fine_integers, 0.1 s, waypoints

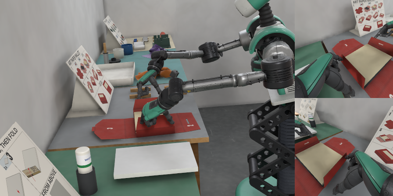R 601 163 72, -27 42 -87, 84 54 0, 71, tips 15 -12 123, 16 105 124, 6 44 75, -10 40 66, -21 39 59. L 521 436 71, -2 -50 -87, -100 2 2, 72, tips 15 12 123, 16 -106 124, 6 -44 75, -10 -40 66, -21 -39 60. Base. Camera 236 1759 618, 22 -92 -31, -98 -20 -8
60092,16320,7240,-12709,-23432,-3420,7137,1537,-1188,12298,1579,10515,12396,591,4384,7476,-1008,3981,6625,-2107,3878,5936,52133,43582,7100,19072,-19363,4885,7182,1531,1185,12304,1622,-10593,12368,617,-4400,7467,-1008,-4017,6630,-2114,-3891,5973,0,0,0

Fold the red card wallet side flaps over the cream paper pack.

59107,19767,3862,-12828,-23853,-5625,7012,1585,-1189,12287,1639,10763,12274,581,4304,7559,-1013,3989,6595,-2157,3850,5992,53069,40295,3518,19594,-20023,6825,7147,1641,1164,12296,1569,-10587,12373,666,-4322,7557,-1014,-4028,6603,-2085,-3889,5972,4,24,-3
